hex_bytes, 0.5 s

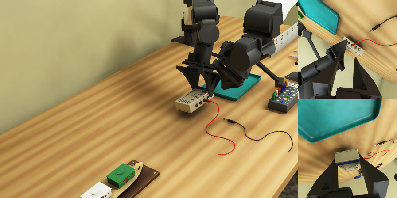R 130 585 1056, -26 87 -42, 70 -13 -70, 60. L 189 509 968, -55 62 56, -45 34 -82, 42. Camera 629, -4 49 87, 100 8 0

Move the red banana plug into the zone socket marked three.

85A80A92D9D87BA7F956490B8A36AA7F37F382C664
